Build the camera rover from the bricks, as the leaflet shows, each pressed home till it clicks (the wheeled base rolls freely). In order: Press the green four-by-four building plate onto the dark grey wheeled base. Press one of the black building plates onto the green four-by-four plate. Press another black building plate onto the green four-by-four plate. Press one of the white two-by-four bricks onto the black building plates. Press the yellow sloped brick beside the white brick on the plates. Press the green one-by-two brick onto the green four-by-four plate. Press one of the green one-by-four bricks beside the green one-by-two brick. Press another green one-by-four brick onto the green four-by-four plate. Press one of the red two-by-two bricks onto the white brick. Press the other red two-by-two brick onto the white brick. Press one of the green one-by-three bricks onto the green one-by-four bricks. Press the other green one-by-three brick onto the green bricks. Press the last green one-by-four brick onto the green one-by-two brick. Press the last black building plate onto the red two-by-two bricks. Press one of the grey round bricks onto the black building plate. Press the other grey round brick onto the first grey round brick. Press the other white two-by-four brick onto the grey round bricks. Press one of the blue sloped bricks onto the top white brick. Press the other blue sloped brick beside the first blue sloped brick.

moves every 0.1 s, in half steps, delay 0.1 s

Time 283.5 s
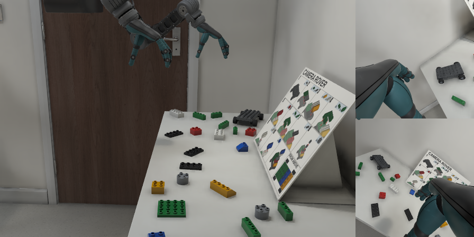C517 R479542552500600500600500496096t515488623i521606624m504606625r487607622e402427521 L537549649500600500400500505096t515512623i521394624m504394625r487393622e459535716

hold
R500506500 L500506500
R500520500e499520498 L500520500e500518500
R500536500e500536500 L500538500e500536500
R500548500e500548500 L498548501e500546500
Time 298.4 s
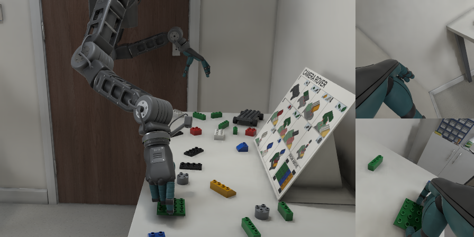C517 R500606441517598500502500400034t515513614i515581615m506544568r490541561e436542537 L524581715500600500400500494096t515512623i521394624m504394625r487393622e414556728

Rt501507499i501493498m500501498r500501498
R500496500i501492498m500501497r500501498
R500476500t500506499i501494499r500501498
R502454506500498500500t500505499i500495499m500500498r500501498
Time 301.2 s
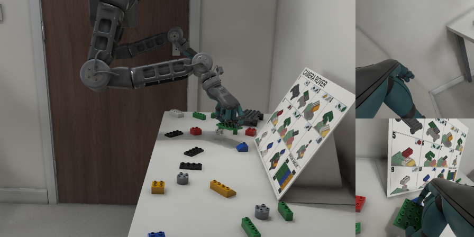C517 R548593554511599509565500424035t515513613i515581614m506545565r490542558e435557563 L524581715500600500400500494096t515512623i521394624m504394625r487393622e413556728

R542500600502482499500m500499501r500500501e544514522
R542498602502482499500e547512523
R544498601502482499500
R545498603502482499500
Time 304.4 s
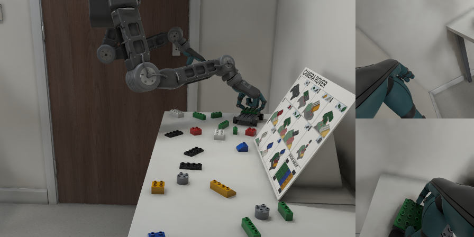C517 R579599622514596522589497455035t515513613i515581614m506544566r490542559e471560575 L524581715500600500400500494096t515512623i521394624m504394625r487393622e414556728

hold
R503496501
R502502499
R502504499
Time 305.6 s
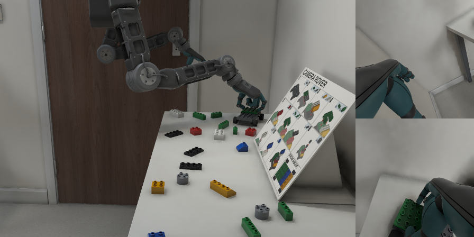C517 R579599622514596523589497455035t515512613i515581614m506544566r490542559e471560576 L524581715500600500400500494096t515512623i521394624m504394625r487393622e414556728

R500500500
R500496500
R501490502
R503482501493500505500
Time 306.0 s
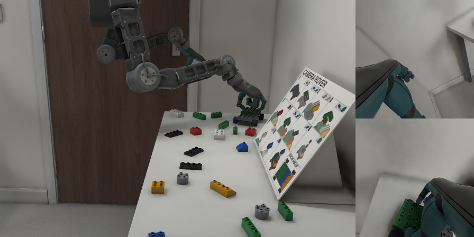C517 R579599622514596522589497455037t515511614i515582616m506544566r490542559e471560576 L524581715500600500400500494096t515512623i521394624m504394625r487393622e414556728

R503478503481500511500t500499501i500501500m500500503r500499503
R504482505479500512500t500499500m500500506r500499505
R503492503488500507500t500499500m500500506r500499505
Ri500501500m500500504r500499504
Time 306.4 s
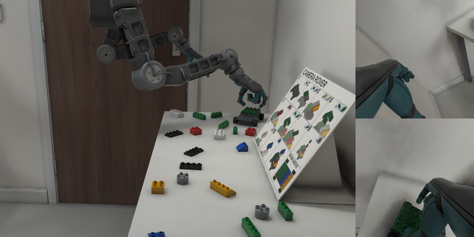C517 R579595623508599512589498455038t515511615i515583616m506544570r490541563e476559578 L524581715500600500400500494096t515512623i521394624m504394625r487393622e414556728

R497502499m500500503
hold
hold
R500504500493500505500t500503496i501495492
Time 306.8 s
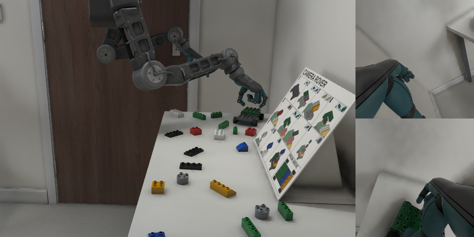C517 R579595623508599511589498455038t515510615i515583616m506544574r490540566e476559579 L524581715500600500400500494096t515512623i521394624m504394625r487393622e414556728

R499508498485500510500t501511492i501489492e529488498
R500506500483500511500t501511493i501489494e538484492
R501506497486500509500t501509495i501490498
R500514500t501507498
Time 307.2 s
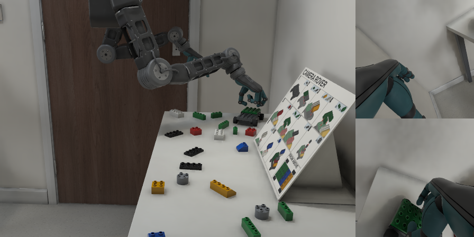C517 R579597622502600502589499455022t516521608i517572608m506544574r490540566e481557578 L524581715500600500400500494096t515512623i521394624m504394625r487393622e413556728

R498522501t501507500i501495500e506498498
R494530500t500500499i501496498m500500499
R490536495t500499500i500498500m500499500
R485544495498500501500t500501500
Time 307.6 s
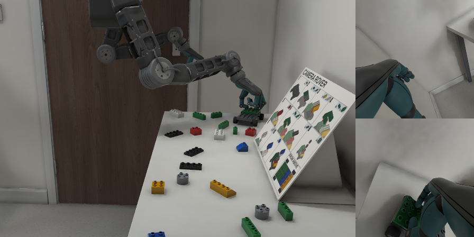C517 R579600622501600501589500455014t517526605i518566606m506544574r490540566e483556578 L524581715500600500400500494096t515512623i521394624m504394625r487393622e413556728

R481550494m500500501
R478552493i500498501m500501500
R478548493t500506501i501492499m500500498r500500498
Rt501512498i502486495m500500497r500500497
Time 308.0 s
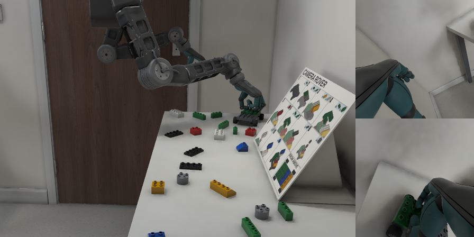C517 R579602622502600501589498455010t518529603i518564605m506543574r490540566e481557578 L525581714501600500400501494096t515512623i521394624m504394625r487393622e413556728

Rt501510499i502488496m500500497
Rt500507500i501490498m500500497r500500497
Rt499500503i500494500m500500497r500500497
R477536502t499496505i500497502m500500497
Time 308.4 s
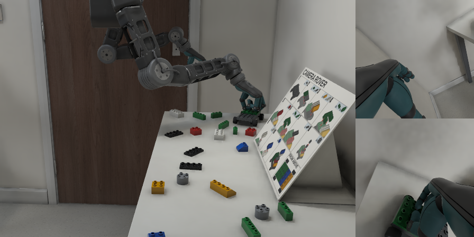C517 R579602621503600500589497455000t519538600i519560603m506543570r490540562e481557578 L525581714501600500400501494096t515512623i521394624m504394625r487393622e413556728

R480526503t499493505i500499503m500500497r500501497
R485514506t498492505i499501503m500500497
R490504508t498491505r500501498
R496498506i500501502m500501499r500501500
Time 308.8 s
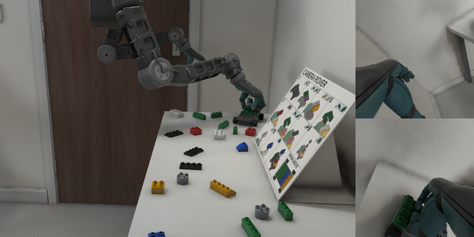C517 R579602621501600500589499455003t518534603i518561606m506543566r490541558e481557578 L525581714500600500400500494096t515512623i521394624m504394625r487393622e414556728

R500490504i500501501m500501501r500500501
R501484502t500497501m500500503r500499503
R503480501t500499501i499501500m500500504r500499503
R502488499i499503501m500500507r500499507
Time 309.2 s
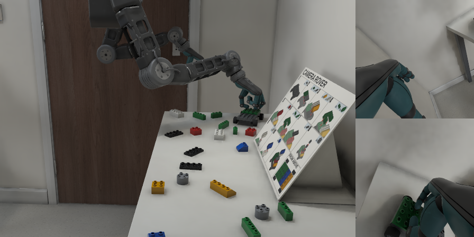C517 R579599622500600500589500455010t517529606i518562607m506544568r490541560e482557579 L524581715500600500400500494096t515512623i521394624m504394625r487393622e414556728

Rm500500506
Ri500502500m500500502
Rm500500501
Rm500500501
R501504504 L500500500
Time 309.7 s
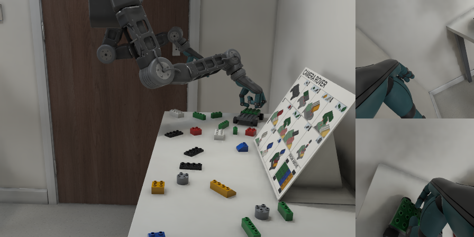C517 R579598622500600500590500455011t517529606i518565608m506543573r490540566e483556579 L524581715500600500400500494096t515512623i521394624m504394625r487393622e414556728

R501510508
R496524508
R490538502
R484542497
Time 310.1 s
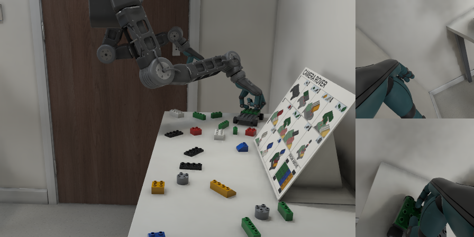C517 R579601623501600500589499455011t517529606i518565607m506543574r490540566e483556580 L524581715500600500400500494096t515512623i521394624m504394625r487393622e414556728

R478548493t500499501
R474550495i499502503
Ri499502505
Rt501497504
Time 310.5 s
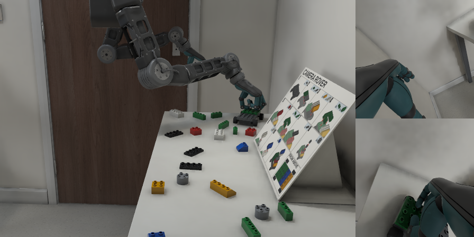C517 R579602623503600501590497456009t517530604i518564604m506543574r490540566e481557579 L525581714501600500400501494096t515512623i521394624m504394625r487393622e413556728

Ri499503506
Rt501496504i498503507
R476546498t501496505i498504508
R478542498
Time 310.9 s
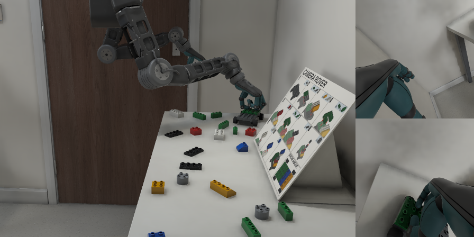C517 R580602623504600501590497456009t517530604i518564605m506543574r490540566e481557579 L525581714501600500400501494096t515512623i521394624m504394625r487393622e413556728

R480536499t502496505i498505508
R485524501t502495506i498506508e508496499
R493512503i498507507
R496504501i498507506
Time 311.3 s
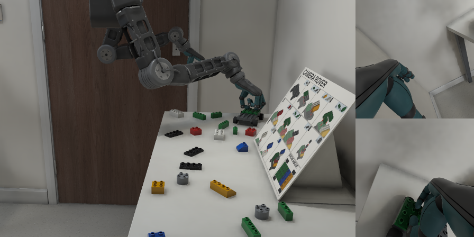C517 R579601623503600500590498456009t518529607i518563608m506543574r490540566e482557579 L525581715500600500400500494096t515512623i521394624m504394625r487393622e413556728

R498498501t501495503i498507505
R500492500t500496501i498507503
R502490499t499498499
R502492499t499502497i499503500
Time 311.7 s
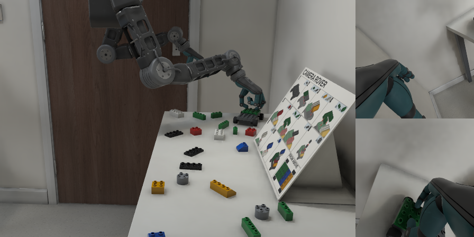C517 R579599623500600500590500455017t519525610i516569613m506543574r490540566e483556579 L524581715500600500400500494096t515512623i521394624m504394625r487393622e414556728

Rt499503497i501497496
Ri501495496
R500500500t500502499i501496496
R500498500
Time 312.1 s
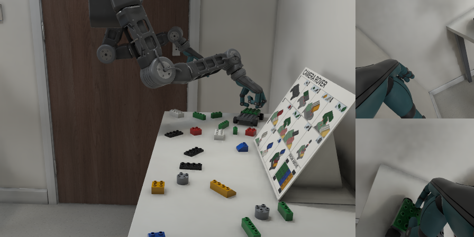C517 R579598623500600500589500455013t517527607i517567609m506543574r490540566e484556579 L524581715500600500400500494096t515512623i521394624m504394625r487393622e414556728

R500494500
R500486500
R497470497500498500500
R488456490501494502500
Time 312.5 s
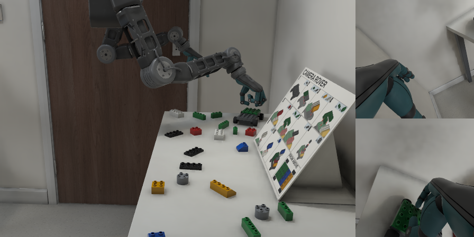C517 R579596623500600500590500456012t518528607i517566608m506543574r490540566e484556579 L524581715500600500400500494096t515512623i521394624m504394625r487393622e414556728

R461464470503482503500
R432482451503470503500
R413500439505464502500
R411506439506462504500e420480389
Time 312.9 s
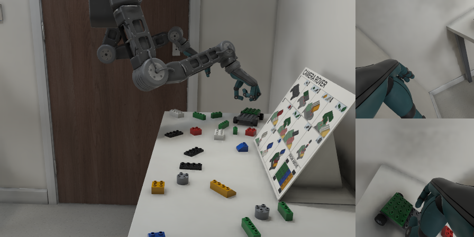C517 R569590616499600501595501470012t518528607i517566608m506543574r490540566e477556569 L524581715500600500400500494096t515512623i521394624m504394625r487393622e414556728

R414510443506462504500e423464386
R418508441506462504500
R415510438508462504500
R413510439508462504500
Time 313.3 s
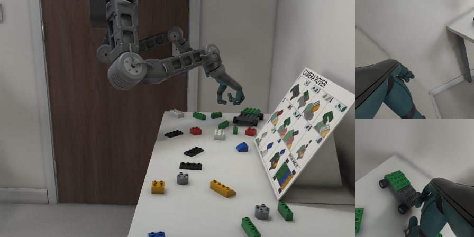C517 R551591604496600504600504498012t518528607i517566608m506543574r490540566e461549546 L524581715500600500400500494096t515512623i521394624m504394625r487393622e414556728

R413510439507462502500
R415508440507462502500
R418508441507464502500
R423506443507466502500
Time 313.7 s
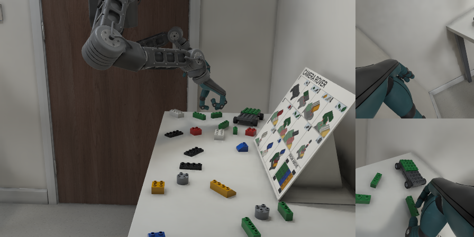C517 R533593592493600507596505526012t518528607i517566608m506543574r490540566e447529524 L524581715500600500400500494096t515512623i521394624m504394625r487393622e414556728

R441506456507474502500e515368443
R459504471504482500500e530398465
R471504479503488501500e528422477
R471504481503488501500e514444486
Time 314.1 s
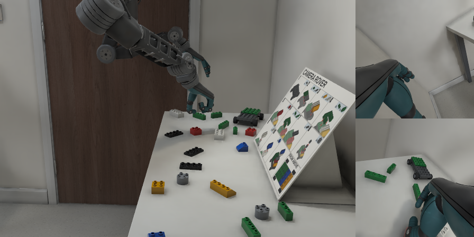C517 R522594584492599509590503543012t518528607i517566608m506543574r490540566e449503512 L524581715500600500400500494096t515512623i521394624m504394625r487393622e413556728

R471504481503488501500e497464493
R470502482503488501500e471484498
R468504478503486501500e440508505
R464504473503484501500e410530517
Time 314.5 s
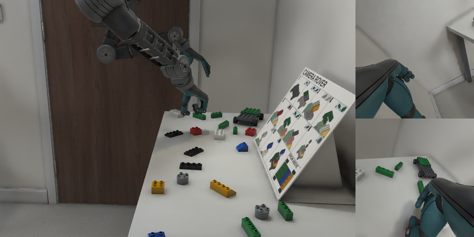C517 R516594581490599511586503551012t518528607i517566608m506543574r490540566e448495510 L524581715500600500400500494096t515512623i521394624m504394625r487393622e414556728

R460504474503484501500e400540525
R459504477504482500500e405540531
R459504477504480500500e415534534
R459504475504480499500e424528537
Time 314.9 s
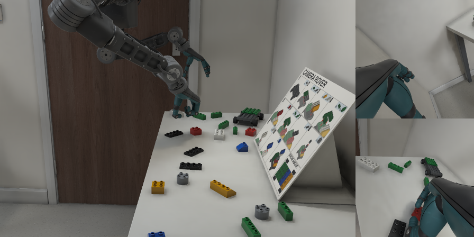C517 R508595575489599512580502560012t518528607i517566608m506543574r490540566e429502515 L524581715500600500400500494096t515512623i521394624m504394625r487393622e414556728

R464504477504482499500e438524534
R478502487e464516522
Re489504506
hold
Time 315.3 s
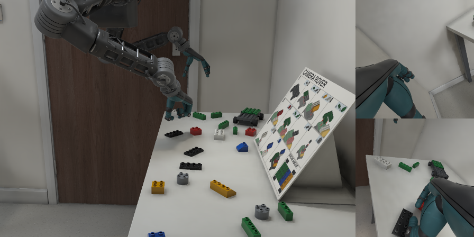C517 R502596571489599513574500568012t518528607i517566608m506543574r490540566e416506521 L524581715500600500400500494096t515512623i521394624m504394625r487393622e413556728

hold
R496512501t499491501i499509500e493518511
R493526505t497483507i498518508e485536523
R493536509t497485507i498516508e483546530
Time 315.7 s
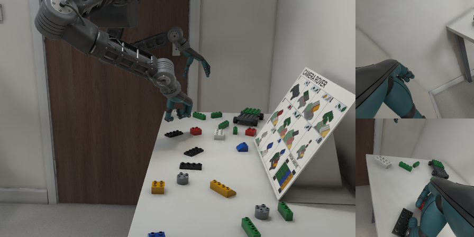C517 R501597571488599512574500568019t517524607i517571608m506543574r490540566e416507522 L524581715500600500400500494096t515512623i521394624m504394625r487393622e413556728

R495538508t498490505e486546531
R496536506500498500500t499496502e493536522
R498532501t499498501
R500526500t500499501
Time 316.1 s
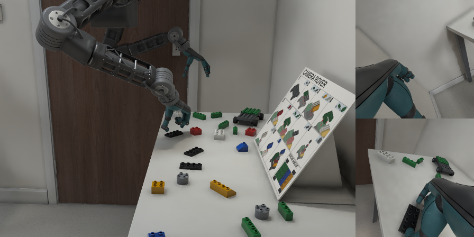C517 R500605572488599512573500568038t514510614i515584616m506543574r490540566e413516528 L524581715500600500400500494096t515512623i521394624m504394625r487393622e413556728

R500518500
R500514500t501500500
R500510500
R500506500
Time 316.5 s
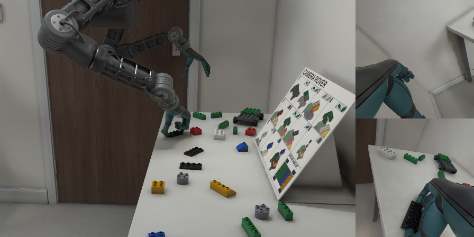C517 R501609572488599512573500568039t515510615i515584616m506543574r490540566e414519528 L524581715500600500400500494096t515512623i521394624m504394625r487393622e414556728

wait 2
Rt500504500i500496500m500500499r500500499
Rt500506499i500494499m500500497r500500497
hold
Rm500500497r500500497
Rt500505500m500500497r500500497
R500498500
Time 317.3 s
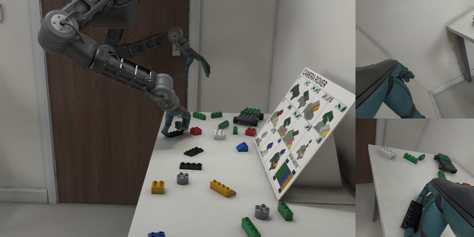C517 R501609572488599512573500568037t515511614i515583615m506544571r490540563e414519528 L524581715500600500400500494096t515512623i521394624m504394625r487393622e414556728

R500492500
R500486500
R500488500t500504499m500500499r500501500
Rt500504499i501496499r500501499
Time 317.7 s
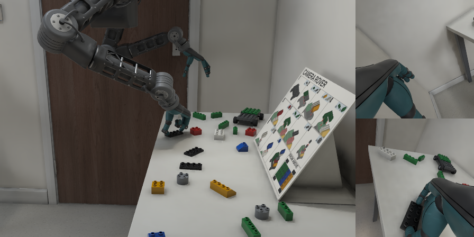C517 R501607572488599512573500568034t515513614i515580615m506544569r490540561e414518528 L524581715500600500400500494096t515512623i521394624m504394625r487393622e414556728

R500498500t500505499i501495499m500500498
Rt500506499i501494499m500501498r500501498
Rt500507499i500493499m500501498r500501498
R500486500m500501498r500501498
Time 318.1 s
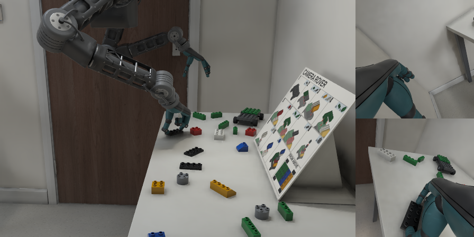C517 R501607572488599512573500568035t515513614i516581615m506544567r490542560e414518528 L524581715500600500400500494096t515512623i521394624m504394625r487393622e414556728

R500462500t500506499i500494499m500500497r500501498e479498512
R516444509500508500500t501505499i501495499r500501498e467524538
R546444525500522500500t501504499i501496499m500500498e480552548
R573458541497532499500e508564540
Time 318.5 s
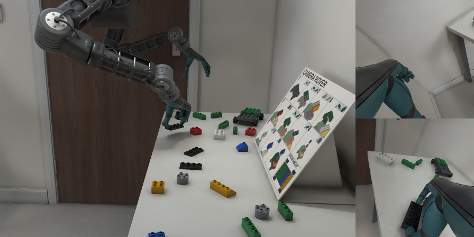C517 R501600573489599512574500567035t515513614i515581615m506544564r490543557e410519531 L524581714500600500400500494096t515512623i521394624m504394625r487393622e414556728

R585476545497538499500i500497499m500500501r500499500e530572536
R586490547497540499500t499503500e540578545
R584496547497540499500r500499501e547578546
R585494549497540499500m500500501e554576552
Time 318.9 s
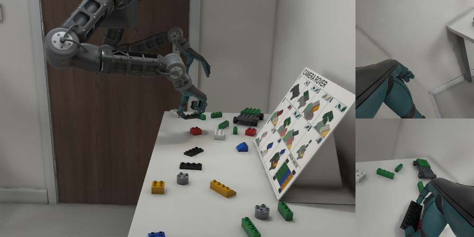C517 R518594581492599514589501546035t516513613i515581614m506544564r490543557e414534540 L524581715500600500400500494096t515512623i521394624m504394625r487393622e414556728

R586494547497540499500t500503499r500500501e556580569
R586494547499540498500m500500501r500500501
R584494547499540498500
R582494548499540498500
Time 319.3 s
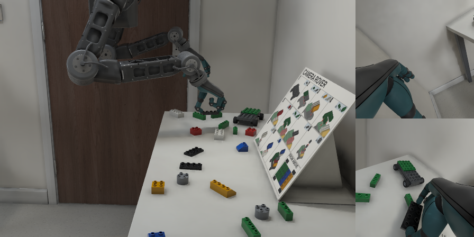C517 R535593591497599515598501518035t515513613i515581614m506544565r490542558e426550554 L524581715500600500400500494096t515512623i521394624m504394625r487393622e413556728

R584496547499540498500
R584498547499538498500e578536576
R584498547499538498500e589520539
R583498544500540500500e595510520
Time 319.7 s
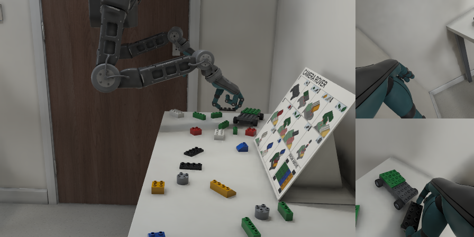C517 R553592601502599515599500489035t515513613i515581614m506544565r490542558e441561572 L524581715500600500400500494096t515512623i521394624m504394625r487393622e413556728

R585500543502540499500e598504523
R572508539502534499500e585498517
R550518530501524497500e562494505
R526520514499514498500e533494496
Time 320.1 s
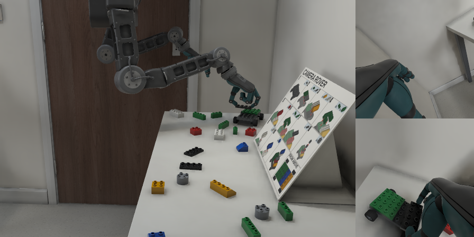C517 R570592611506599516593500462035t515513613i515581614m506545565r490542558e461562576 L524581715500600500400500494096t515512623i521394624m504394625r487393622e413556728

Re514496497
hold
R500500500502500499500
R500500500
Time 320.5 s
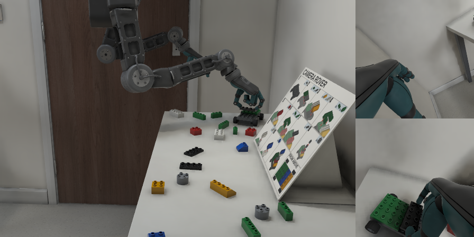C517 R574595612508599515590500457035t515513613i515581614m506544565r490542558e466561576 L524581715500600500400500494096t515512623i521394624m504394625r487393622e413556728

R499502498504500499500
R499508496508500493500m500500501r500500501
R497512493513500489500
R495514491515498488500
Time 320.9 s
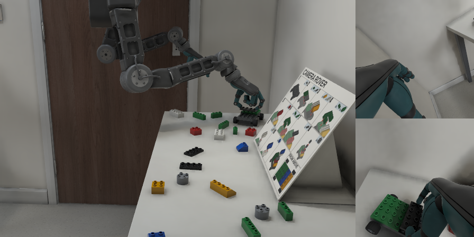C517 R574595612510598518590499457035t515513613i515581614m506544566r490542558e464561575 L524581715500600500400500494096t515512623i521394624m504394625r487393622e413556728

R498512494514498491500
R502512499
R501514504
R501512504
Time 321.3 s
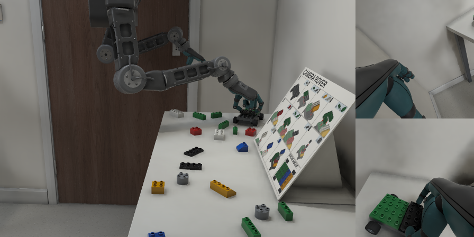C517 R574598611516595526590497457035t515513613i515581614m506545566r490542559e460561573 L524581715500600500400500494096t515512623i521394624m504394625r487393622e413556728

R501510502
hold
R497506499
hold
